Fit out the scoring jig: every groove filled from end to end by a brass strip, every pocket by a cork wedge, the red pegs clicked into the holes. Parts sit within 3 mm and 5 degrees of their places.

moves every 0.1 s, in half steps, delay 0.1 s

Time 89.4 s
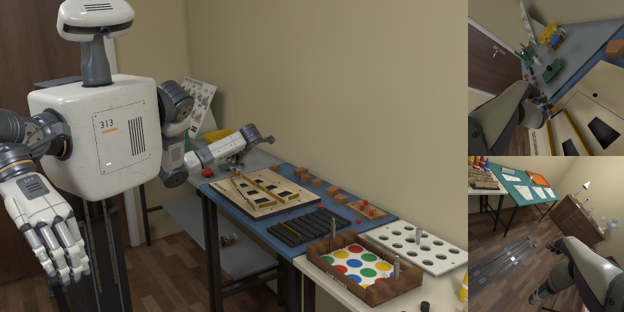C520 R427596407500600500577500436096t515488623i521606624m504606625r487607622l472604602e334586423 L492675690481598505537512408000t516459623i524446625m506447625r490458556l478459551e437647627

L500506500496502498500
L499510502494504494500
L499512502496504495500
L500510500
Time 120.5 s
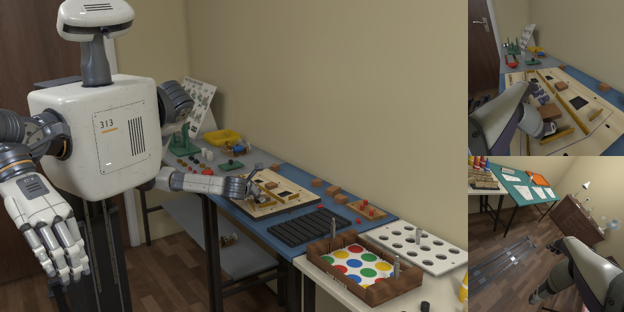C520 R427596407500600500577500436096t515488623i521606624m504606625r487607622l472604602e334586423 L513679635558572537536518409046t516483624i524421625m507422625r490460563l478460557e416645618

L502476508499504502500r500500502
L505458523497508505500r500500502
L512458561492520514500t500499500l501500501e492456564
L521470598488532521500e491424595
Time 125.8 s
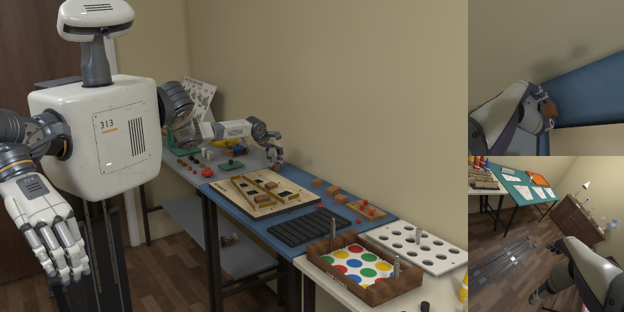C520 R427596407500600500577500436096t515488623i521606624m504606625r487607622l472604602e334586423 L533681719500600500433500426029t515474624i523430625m506430625r490460562l479460556e450622653

L499458497500504500500r500500497l500500498
L492454482499522502500
L484458466500544504500r500499497l500499498e464498499
L479470459502556505500e470516488
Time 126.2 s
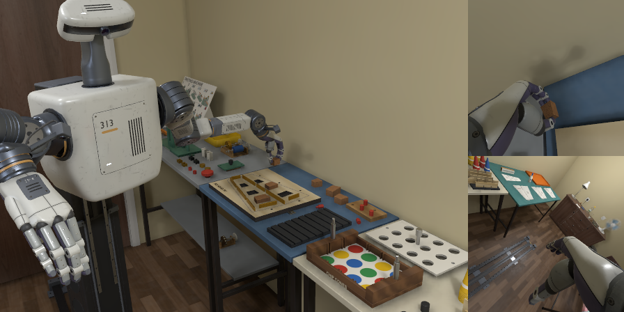C520 R427596407500600500577500436096t515488623i521606624m504606625r487607622l472604602e334586423 L532674718499600500428499430029t515474624i523430625m506430625r490460559l479460553e447619655

L480482454502562505500e476518485
L478492453502562505500e474506493
L478494453503564506500r500499499l500499499e477498496
L478494453504564505500e487510491
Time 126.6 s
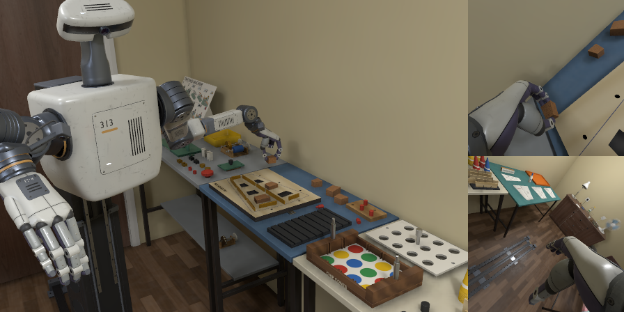C520 R427596407500600500577500436096t515488623i521606624m504606625r487607622l472604602e334586423 L527669709496600503406497467029t515474624i523430625m506430625r490459557l479459552e440622653

L479496452503562504500e490512490
L479500452504562505500i499509498r499499499
L478500453504562505500
L476502452505564503500
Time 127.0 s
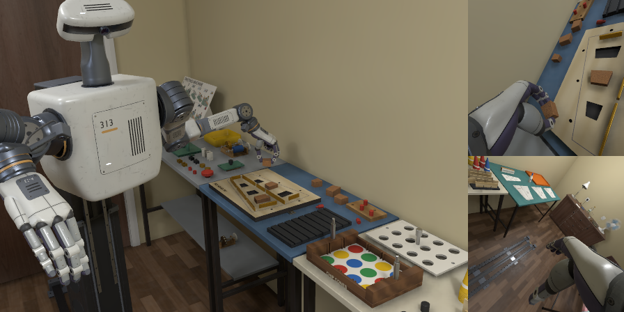C520 R427596407500600500577500436096t515488623i521606624m504606625r487607622l472604602e334586423 L522668699495599509401494512029t515474624i523430625m506430625r490458556l478458551e437623651

L476502452505564503500e494506494
L476504452505564503500e500516488
L478508453506560501500
L478514458504558500500
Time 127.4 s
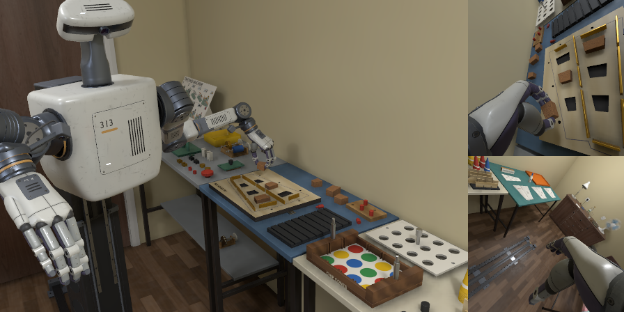C520 R427596407500600500577500436096t515488623i521606624m504606625r487607622l472604602e334586423 L517668689499599515418491556029t515474624i523430625m506431625r490458556l478458551e435624650

L479518463504552500500
L488526477502532501500
L496532491500512500500
L499522497
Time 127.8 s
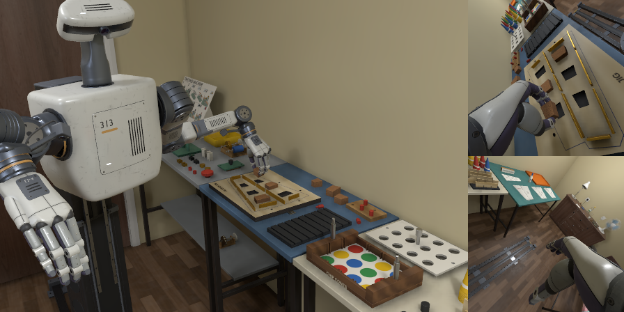C520 R427596407500600500577500436096t515488623i521606624m504606625r487607622l472604602e334586423 L513672681505598518442488581029t515474624i523430625m506431625r490458556l478458551e433624650

L500508500
hold
hold
hold
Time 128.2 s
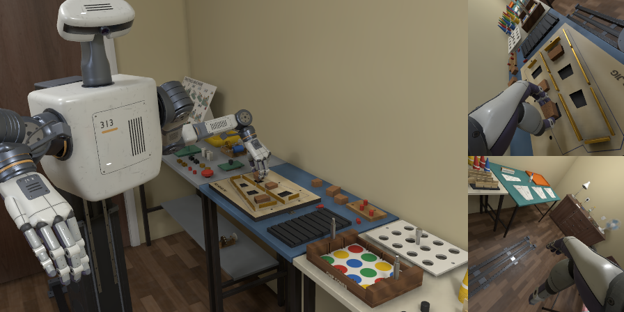C520 R427596407500600500577500436096t515488623i521606624m504606625r487607622l472604602e334586423 L513675681505598518443488581029t515474624i523430625m506431625r490458556l478458551e434625649

hold
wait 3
L502504501498504499500
L501510503497506496500
L501512503
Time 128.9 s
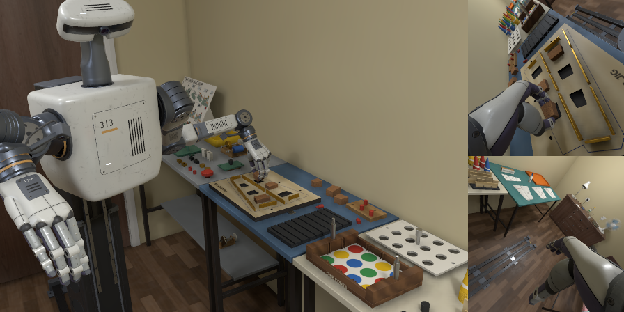C520 R427596407500600500577500436096t515488623i521606624m504606625r487607622l472604602e334586423 L514676681506598517444489582029t515474624i523430625m506431625r490458556l478458551e434625649

L499512502
L499508497
L498506495499500502500
L501506498491500504500
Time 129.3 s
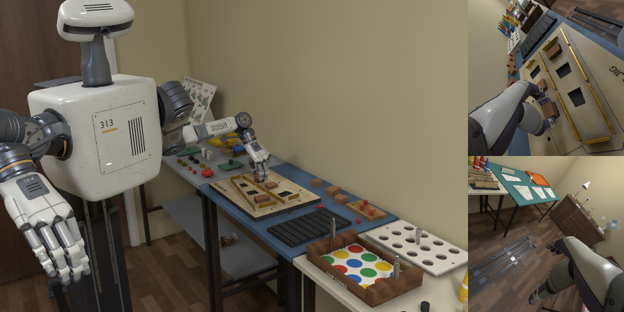C520 R427596407500600500577500436096t515488623i521606624m504606625r487607622l472604602e334586423 L513678681507598516445490583029t515474624i523430625m506431625r490458556l478458551e435626649

L502508505481498505500
L502510508477498505500
L502512508478500506500
L502508505486500504500
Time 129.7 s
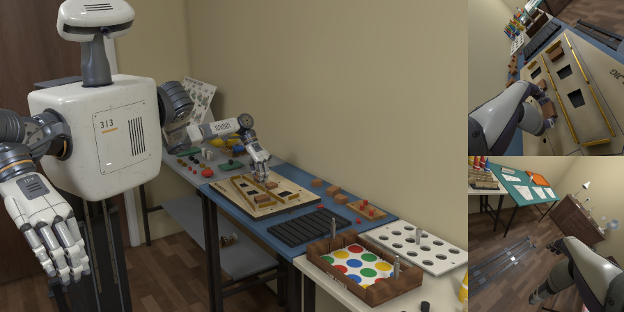C520 R427596408500600500577500436096t515488623i521606624m504606625r487607622l472604602e334586423 L514680681503600503444499583029t515474624i523430625m506431625r490458556l478458551e440626650

L501502503
hold
L500502500500500500500
Lt500488498i500506499m500507498
L500500500t500496499i500502499m500502499
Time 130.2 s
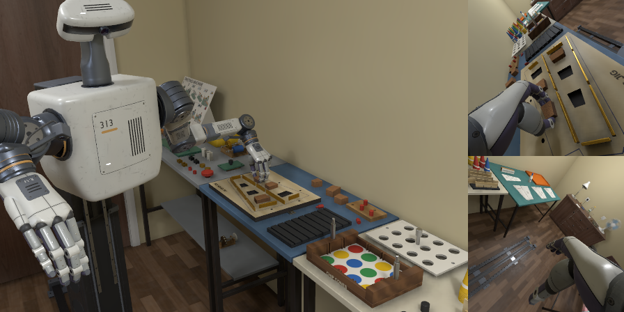C520 R427596407500600500577500436096t515488623i521606624m504606625r487607622l472604602e334586423 L514680682502600499444502583029t515474624i523430625m506431625r490458556l478458551e443625651

Lt500501500i500499500m500499500
Lt500503500i500497500m500497500
Lt500505500i500495500m500495500
Lt500508500i500492500m500493500r500500503l500502504
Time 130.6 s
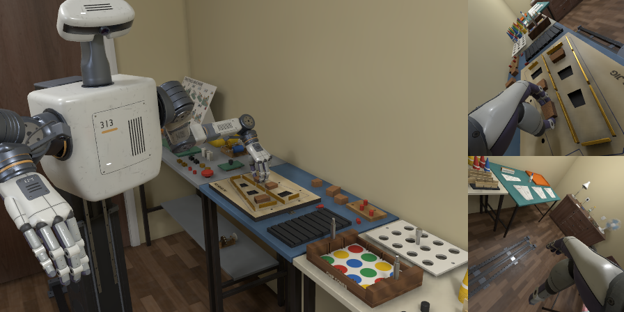C520 R427596407500600500577500436096t515488623i521606624m504606625r487607622l472604602e334586423 L514680682502600499444502583032t515476624i524429625m506429626r490458556l478458551e443625651

Lt500508500i500496500m500495500r500501504l500501503
Lt500507500r500502507l501502506
L502496501t501505500r500500504
L503474499500498500500r500500504l500500503
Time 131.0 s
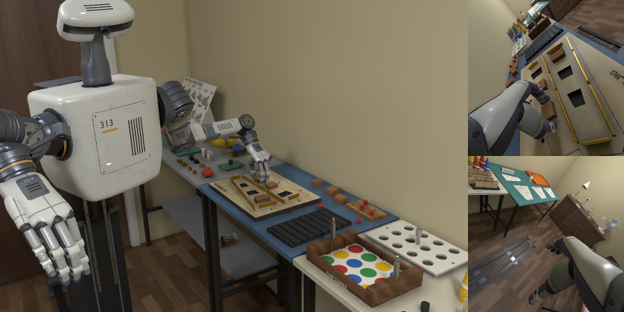C520 R427596407500600500577500436096t515488623i521606624m504606625r487607622l472604602e334586423 L514680682502600499444502583046t515484624i524423625m506423626r490459560l478460555e443625651

L513452493500492500500t500499500r500500502l500500502
L544454470500472500500t500497500r500500502
L579466448500450500500r500500502
L600480434499438502500l501500501
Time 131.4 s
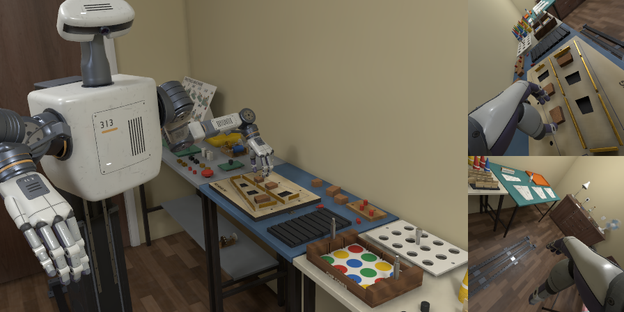C520 R427596408500600500577500436096t515488623i521606624m504606625r487607622l472604602e334586423 L516674681502600499440502580048t515486624i524423625m506423626r490459564l478461558e442625651

L603488434499434502500r500501501
L603492434500434500500r500501501
L602494435500436500500
L603498434500434500500e550534471
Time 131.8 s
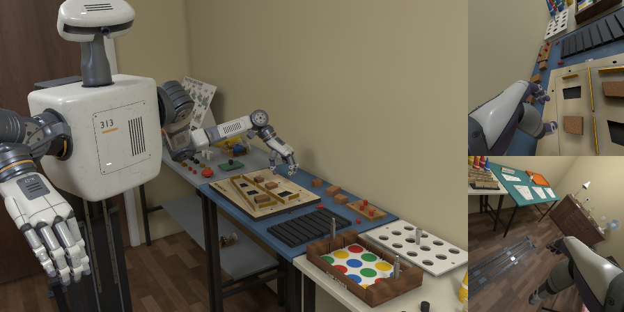C520 R427596407500600500577500436096t515488623i521606624m504606625r487607622l472604602e334586423 L539669665501600500409501541046t515484624i524423625m506423626r490460566l479461559e444632646

L604500432500434500500e565538465
L603504434500436500500e578536458
L603506434500436500500
L602508435500434500500
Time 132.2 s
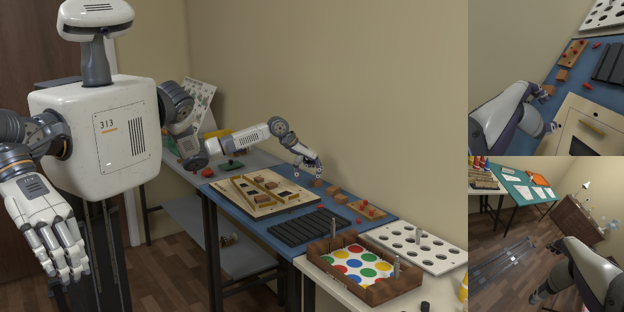C520 R427596407500600500577500436096t515488623i521606624m504606625r487607622l472604602e334586423 L561670651500600500400500494046t515484624i524423625m506423626r490460566l479461559e458639639

L595512440500438500500
L580512451501448498500
L560516462501460498500
L536524476500476500500
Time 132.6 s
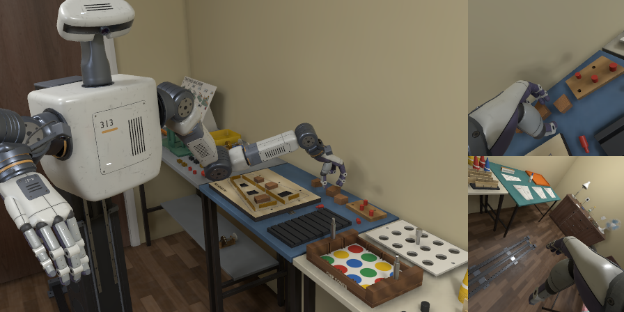C520 R427596407500600500577500436096t515488623i521606624m504606625r487607622l472604602e334586423 L581672637500600500412500452046t515484624i524423625m506423626r490460566l479461559e478643626

L517528489500488500500
L504520497
L500508500
hold
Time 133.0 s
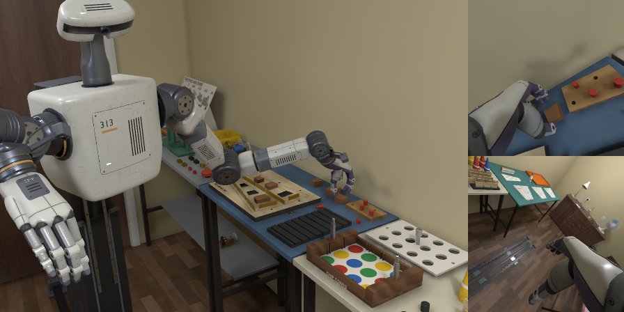C520 R427596407500600500577500436096t515488623i521606624m504606625r487607622l472604602e334586423 L586676634500600500419500442046t515484624i524423625m506423626r490460566l479461559e484644621

hold
L499506502
L499514502
L499520502
L499520502
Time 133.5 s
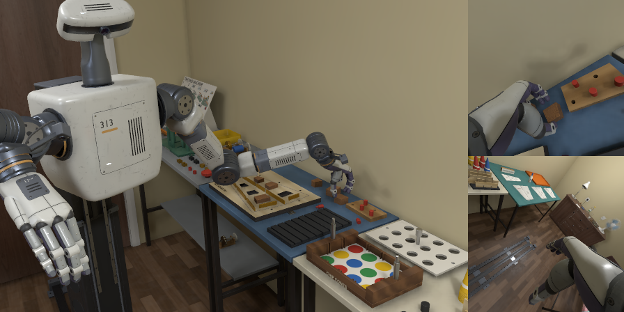C520 R427596407500600500577500436096t515488623i521606624m504606625r487607622l472604602e334586423 L586678634500600500418500442046t515484624i524423625m506423626r490460566l479461559e483644621

L500518500
L500514500
L500508500
hold
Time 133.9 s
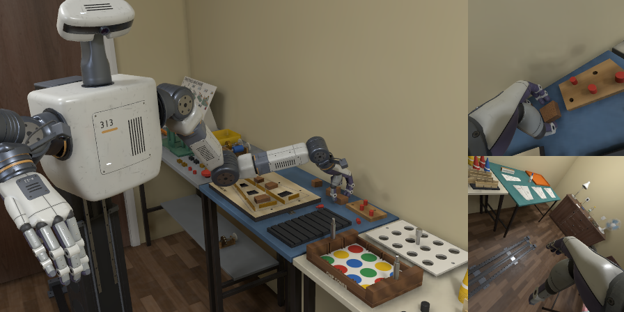C520 R427596407500600500577500436096t515488623i521606624m504606625r487607622l472604602e334586423 L586681634500600500418500442046t515484624i524423625m506423626r490460566l479461559e483645620

hold
hold
Lt500495500i500505500m500506500
hold
Lm500506500
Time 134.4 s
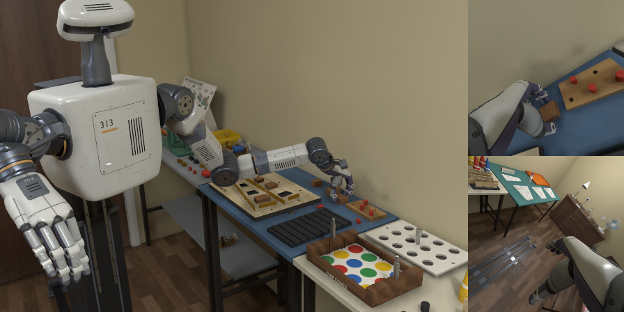C520 R427596407500600500577500436096t515488623i521606624m504606625r487607622l472604602e334586423 L586682635500600500418500442041t515482624i524425625m506425626r490460566l479461559e483645620

Lt500496500i500504500m500506500
Lt500496500i500504500m500506500
Li500504500m500506500
Lt499501500i500504500m500501499
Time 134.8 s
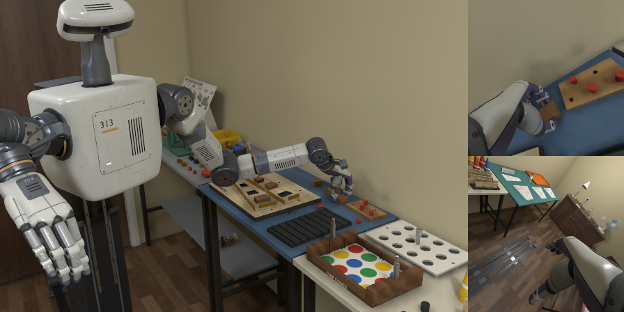C520 R427596407500600500577500436096t515488623i521606624m504606625r487607622l472604602e334586423 L586682635500600500418500442032t516478624i524430625m506432626r490460566l479461559e483645620

Lt499499500i500499500m500502499
Lt500492498i500502499m500504498r500500499
Lt501484497i499504499m500507498r500500497l500500497
Lt502481495i499508498m499509497
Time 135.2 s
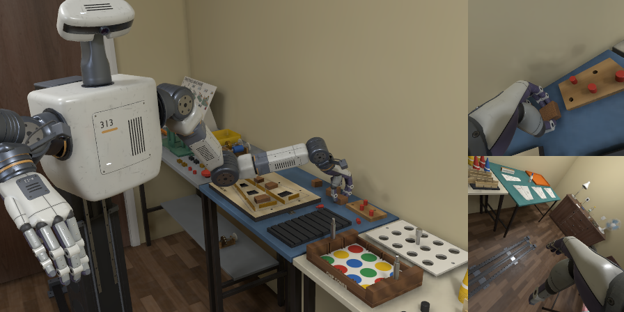C520 R427596407500600500577500436096t515488623i521606624m504606625r487607622l472604602e334586423 L586682634500600500418500442030t515478624i524431625m507432625r490460566l479461559e483645620

Lt501483496r500500497l501500497
L500496500i499508498m499510497r500500497l501499498
L500490500l501499498
L500476500r500500497l500500498
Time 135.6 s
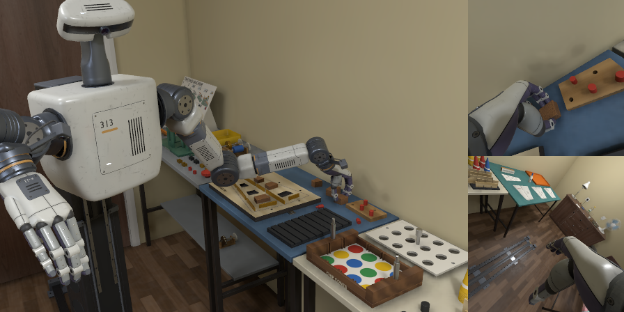C520 R427596407500600500577500436096t515488623i521606624m504606625r487607622l472604602e334586423 L586681634500600500418500442029t515476624i523432625m506433626r490460562l479460556e483645620

L500462500r500500497l500500498
L482452504501512503500
L448450512500534504500r500499497l500499498
L420460520500552504500
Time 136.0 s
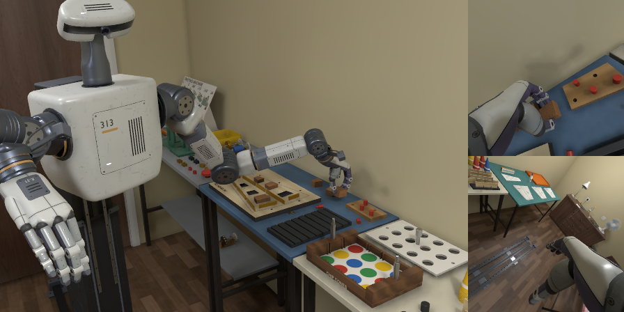C520 R427596407500600500577500436096t515488623i521606624m504606625r487607622l472604602e334586423 L583673635499600500415499448029t515476624i523432625m506433626r490460559l479460553e482644622

L407474524502560505500
L402486524502564505500r500499499l500499499
L403492522502564505500
L403494522503564504500
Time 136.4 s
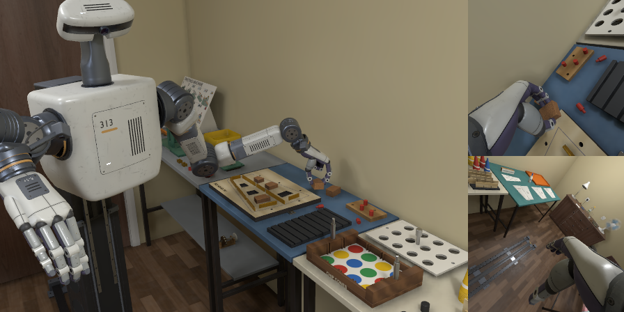C520 R427596408500600500577500436096t515488623i521606624m504606625r487607622l472604602e334586423 L563668640496600503401496489029t515476624i523432625m506433626r490459557l478459552e464641635

L403494522503564504500r500499499
L401496523503564504500
L402500524503564504500
L401504523503564504500
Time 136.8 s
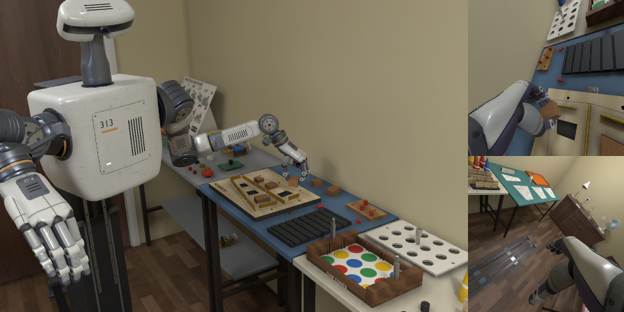C520 R427596407500600500577500436096t515488623i521606624m504606625r487607622l472604602e334586423 L542667645496600508407494535029t515476624i523432625m506433626r490458556l478458551e446635643

L402504524504562502500
L400506524505564503500
L400508524505564503500e448484499
L408514522504558502500e459500487
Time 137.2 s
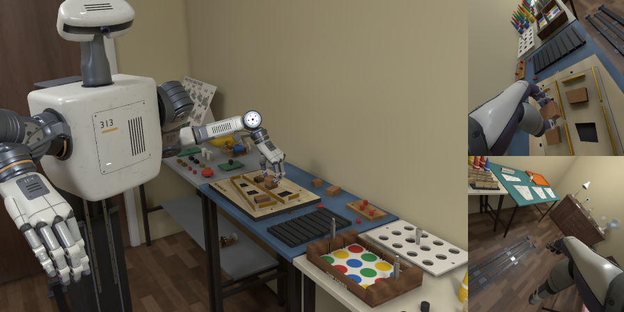C520 R427596407500600500577500436096t515488623i521606624m504606625r487607622l472604602e334586423 L522667651500599513433490574029t515476624i523432625m506433626r490458556l478458551e431628647

L420520517502552501500e466498488
L442526514502538501500
L471532507502518501500
L490530501
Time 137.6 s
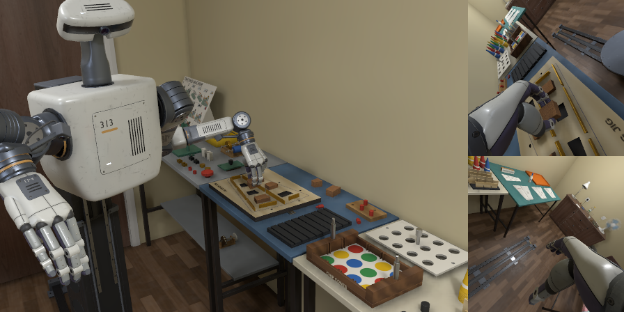C520 R427596407500600500577500436096t515488623i521606624m504606625r487607622l472604602e334586423 L507672654505599514461489591029t515476624i523432625m506433626r490458556l478458551e423627644

L500516500
hold
L500500500
hold
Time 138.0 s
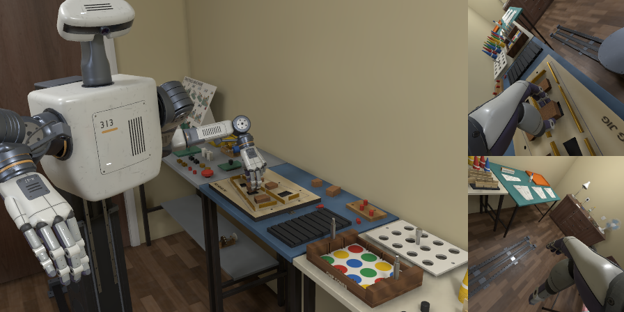C520 R427596407500600500577500436096t515488623i521606624m504606625r487607622l472604602e334586423 L507675654504599515461488591029t515476624i523432625m506433626r490458556l478458551e423628644

L500502500498504499500
L501506498499510497500
L501510498499510497500
L500510500
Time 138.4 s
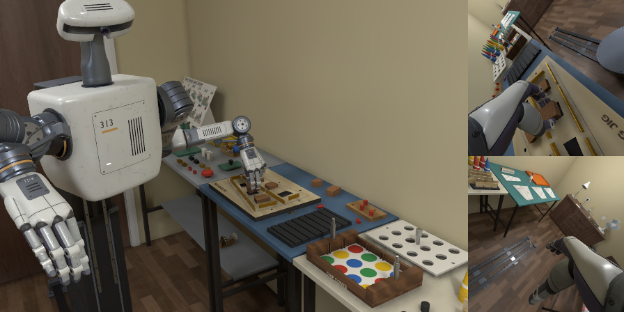C520 R427596407500600500577500436096t515488623i521606624m504606625r487607622l472604602e334586423 L507676654506599514465489593029t515476624i523432625m506433626r490458556l478458551e423628644

L500510500
L498508495
L497506496495500502500
L499506502486500504500
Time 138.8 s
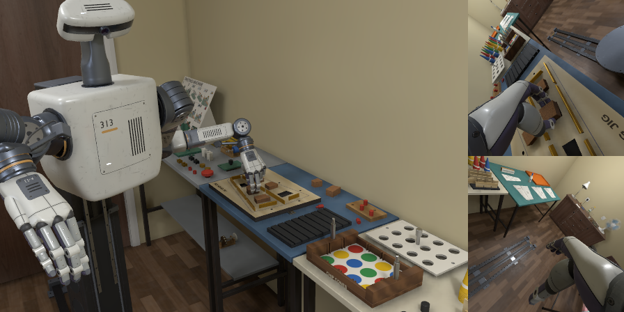C520 R427596407500600500577500436096t515488623i521606624m504606625r487607622l472604602e334586423 L506678653506599513466490593029t515476624i523432625m506433626r490458556l478458551e423628643

L503508506481498505500
L504512509481498505500
L503512506486500504500
L501506503492500502500
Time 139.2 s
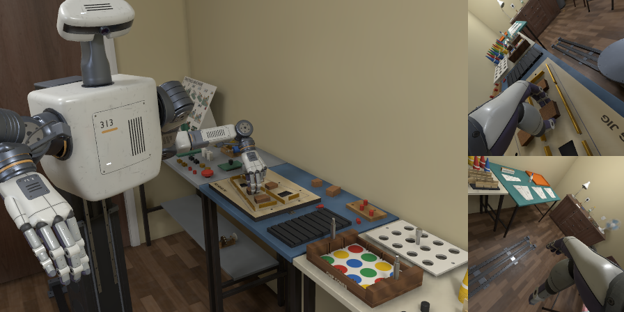C520 R427596408500600500577500436096t515488623i521606624m504606625r487607622l472604602e334586423 L507680654503600501465500594029t516476624i523432625m506433626r490458556l478458551e427629644

Lt499483496r499499500
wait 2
Lt500492498i500504499m500505498
Lt501500500i500500501m500501500r501500500
Lt500502500i500498500m500498500
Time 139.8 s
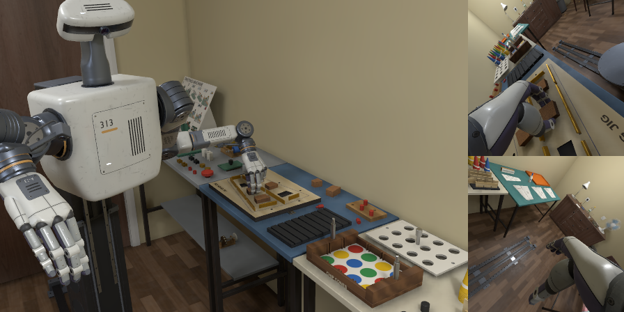C520 R427596407500600500577500436096t515488623i521606624m504606625r487607622l472604602e334586423 L507680654502600498465502594029t515477624i523432625m506433626r490457556l478458551e429629645

Lt500504500i500496500m500496500
Lt500507500i500492500m500490500r500501502l500501501
Li500493500m500491500l500500503
Lt500503500i500496500m500495499r499502506l500501504
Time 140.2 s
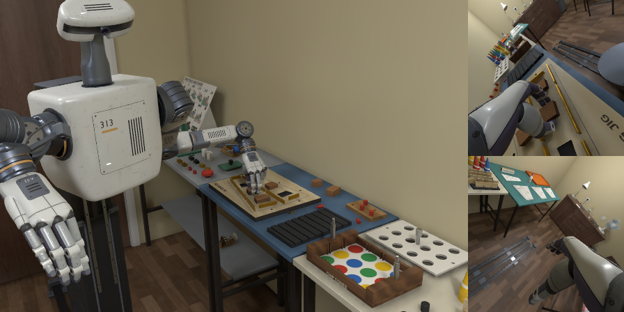C520 R427596407500600500577500436096t515488623i521606624m504606625r487607622l472604602e334586423 L507680654502600498465502594041t515482624i523426625m506426626r491458557l478459552e429629645

Lr500501504
L503486499t500499500l501502505
L507460499r500500502l501502503
L534448501502494496500l501501503
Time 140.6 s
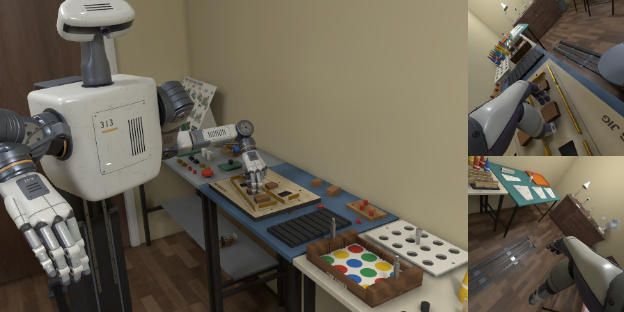C520 R427596407500600500577500436096t515488623i521606624m504606625r487607622l472604602e334586423 L507678654502600498465502594045t515484624i523423625m506423625r490459562l478460557e429629645

L578458500503486495500r500500502l500500502
L611474497504480493500r500500502
L623486497505478491500r500500502
L625492496507478492500r500500502
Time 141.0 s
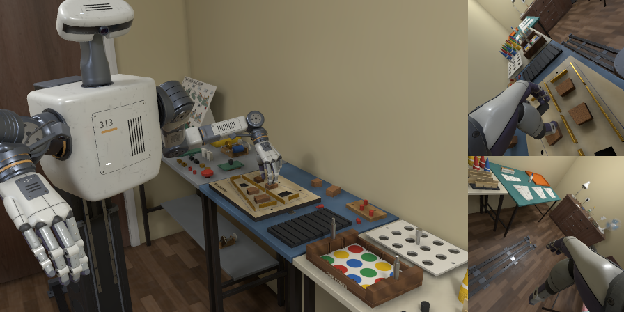C520 R427596407500600500577500436096t515488623i521606624m504606625r487607622l472604602e334586423 L525670654506600501455502590045t515483624i523423625m506423625r490459564l478461559e438628648

L623494497507478492500
L623498497508478490500
L625502498508478490500
L623506497508480490500
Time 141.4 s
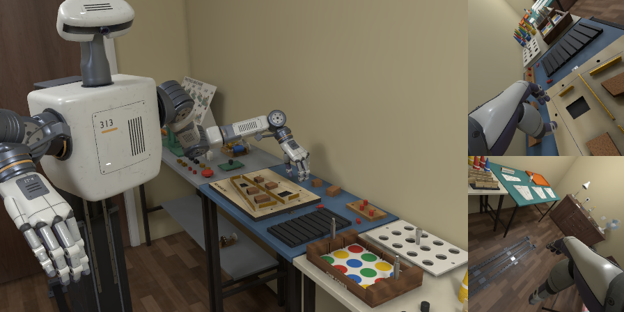C520 R427596407500600500577500436096t515488623i521606624m504606625r487607622l472604602e334586423 L551669653511599507442501581045t515483624i523423625m506423625r490459566l478461560e456629648

L621510496509480491500
L607516497508482493500
L588518498506484494500
L560524499505488496500
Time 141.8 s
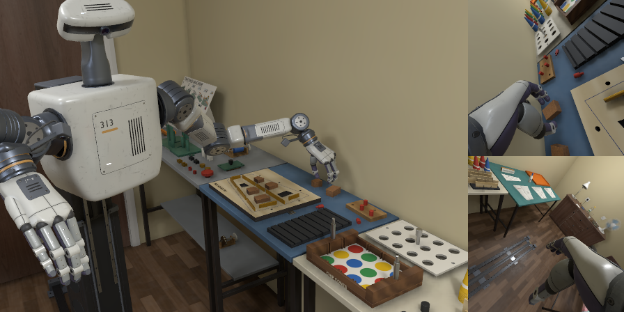C520 R427596407500600500577500436096t515488623i521606624m504606625r487607622l472604602e334586423 L576671653514598514431500572045t515483624i523423625m506423625r490459566l478461560e475627646

L532530500
L512526500502498496500
L504514500
L500504500
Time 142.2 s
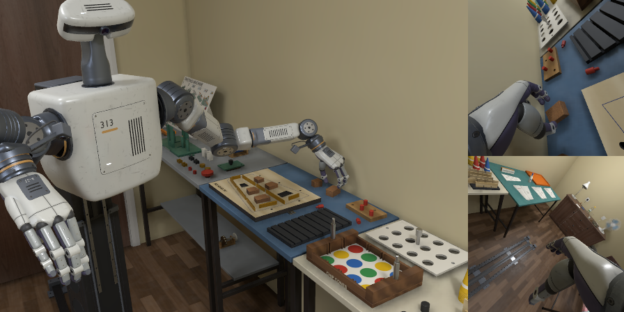C520 R427596407500600500577500436096t515488623i521606624m504606625r487607622l472604602e334586423 L582676653516597516428500569045t515483624i523423625m506423625r490459566l478461560e482627643

hold
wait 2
L497508501
L497514501
L499520502499500502500
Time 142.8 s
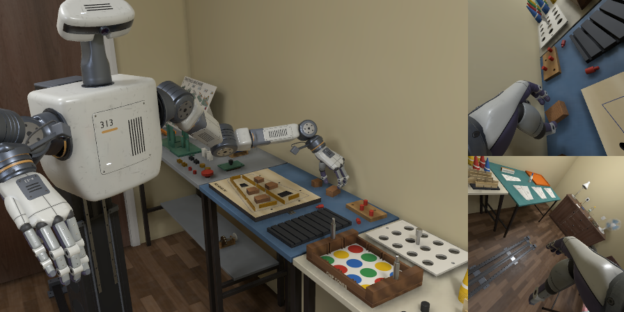C520 R427596407500600500577500436096t515488623i521606624m504606625r487607622l472604602e334586423 L582677653516597516428500569045t515483624i523423625m506423625r490459566l478461560e481627642

L500520500
L500518500
L500514500
L500508500
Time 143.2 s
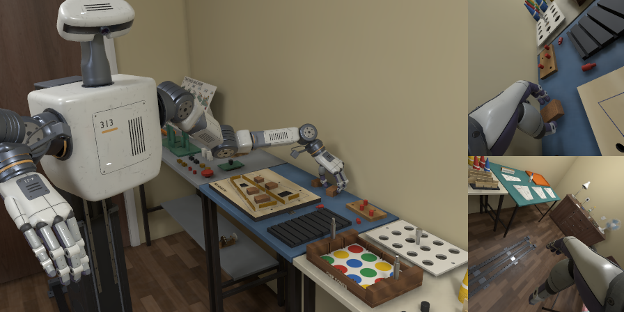C520 R427596407500600500577500436096t515488623i521606624m504606625r487607622l472604602e334586423 L582681653515598516428500569045t515483624i523423625m506423625r490459566l478461560e482628641

hold
hold
hold
Lt500495500i500505500m500504500
hold
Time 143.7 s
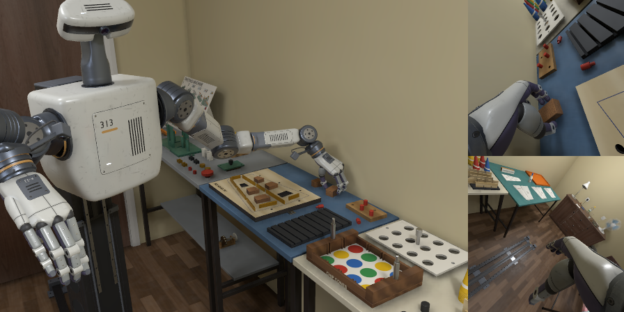C520 R427596407500600500577500436096t515488623i521606624m504606625r487607622l472604602e334586423 L582682653515598516428500569045t515483624i523424625m506423625r490459566l478461560e482628641

Li500505500m500504500
Lt500496500i500505500m500504500
Li500505500m500504500
Lt499496500i500505500m500504500
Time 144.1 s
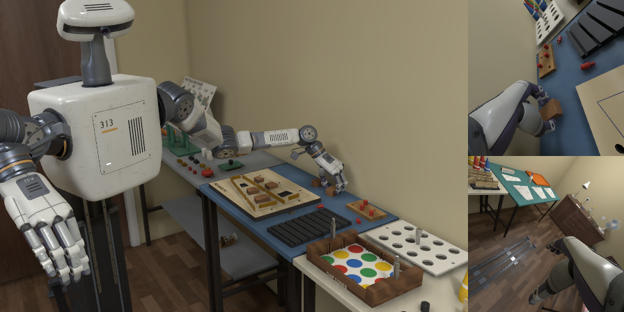C520 R427596407500600500577500436096t515488623i521606624m504606625r487607622l472604602e334586423 L582682653515598516428500569033t516478624i523430625m506429625r490459566l478461560e482628641

Lt500501500i501500500m500504500
Lt500501500i500499500m500504500
Lt501493499i500504499m500501500
Lt501485497i499507498m500503498r500500497l501500497
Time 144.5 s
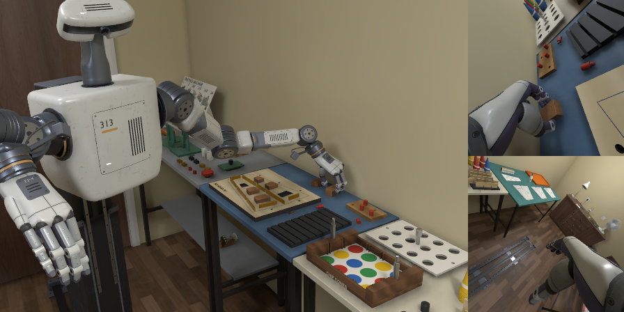C520 R427596407500600500577500436096t515488623i521606624m504606625r487607622l472604602e334586423 L582682653515598516428500569033t515479625i524431626m506432625r490459566l478461560e482628641

Lt501480495i499510497m500505497
Li499509498m500507498
L500496500m500508498r500500497l501500498
L500490500i499510498l501500498
